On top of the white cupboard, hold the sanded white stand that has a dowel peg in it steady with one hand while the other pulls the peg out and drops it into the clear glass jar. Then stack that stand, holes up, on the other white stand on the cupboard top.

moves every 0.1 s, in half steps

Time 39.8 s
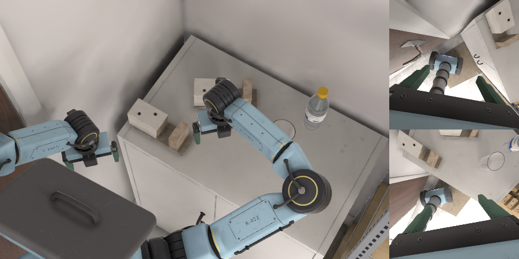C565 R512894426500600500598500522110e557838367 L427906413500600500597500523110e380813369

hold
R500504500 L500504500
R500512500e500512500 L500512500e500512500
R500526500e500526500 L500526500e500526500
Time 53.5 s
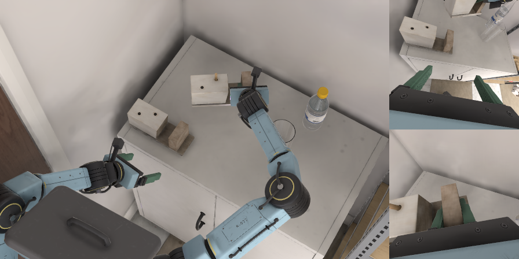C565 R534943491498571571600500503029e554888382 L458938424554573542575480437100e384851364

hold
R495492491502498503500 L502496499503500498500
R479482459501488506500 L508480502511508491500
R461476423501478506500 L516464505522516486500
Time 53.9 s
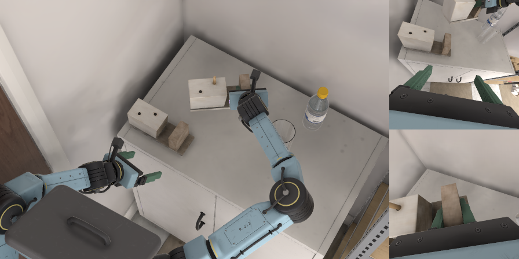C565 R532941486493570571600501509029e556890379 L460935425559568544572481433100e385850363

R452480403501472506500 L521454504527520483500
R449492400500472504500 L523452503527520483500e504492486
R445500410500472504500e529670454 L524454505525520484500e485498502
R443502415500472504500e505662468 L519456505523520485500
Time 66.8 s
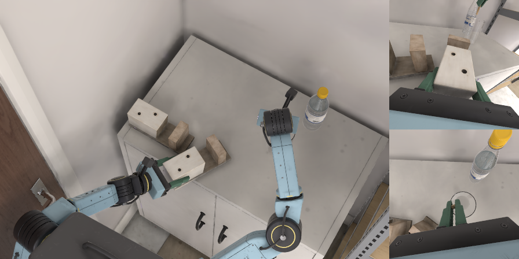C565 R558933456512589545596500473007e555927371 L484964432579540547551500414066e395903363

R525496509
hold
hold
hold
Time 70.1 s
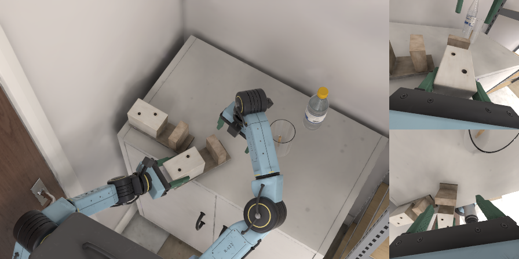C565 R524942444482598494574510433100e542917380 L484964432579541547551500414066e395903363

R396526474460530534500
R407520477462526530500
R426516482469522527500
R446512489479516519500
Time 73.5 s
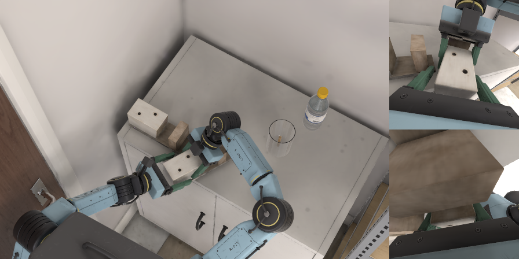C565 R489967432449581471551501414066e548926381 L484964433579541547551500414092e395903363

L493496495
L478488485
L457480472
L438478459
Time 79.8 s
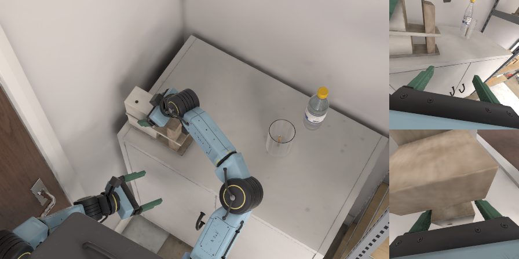C565 R461945471450581531446500416092e526912391 L462960416579540547551500414092e382890346

R523432487
R525416484
R527410483e492486491
R525416484e492492498
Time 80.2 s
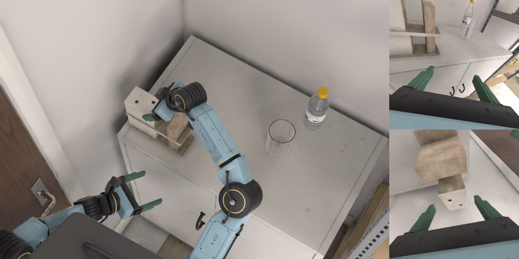C565 R466928467450581531446500416092e525909388 L462959416579540547551500414092e382890346

R521436488e490492499
R514456492e489492497
R506478494
hold
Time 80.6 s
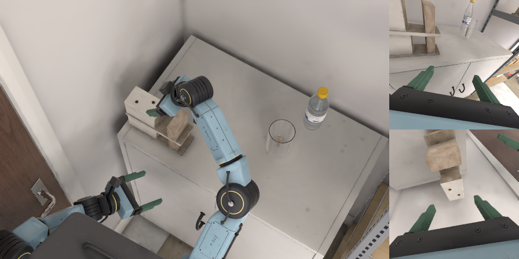C565 R469918465450581531446500416092e524908388 L462960416579540547551500414092e382890346

R500500500
hold
hold
hold
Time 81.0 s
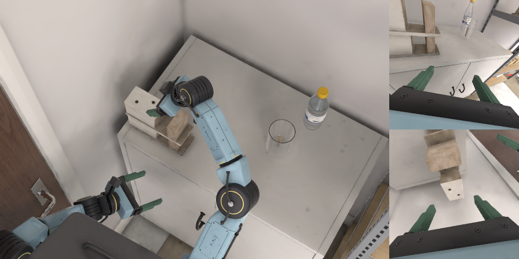C565 R469917465450581531446500416092e524908388 L462960416579540547551500414092e382890346

hold
hold
hold
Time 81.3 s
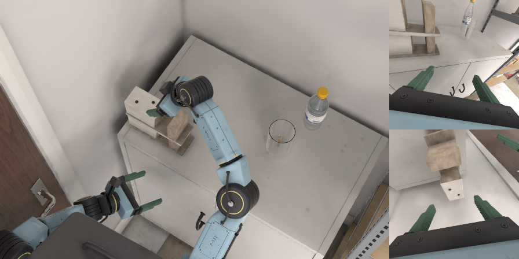C565 R469917465450581531446500416092e524908388 L462960416579540547551500414092e382890346

hold
hold
hold
hold
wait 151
done
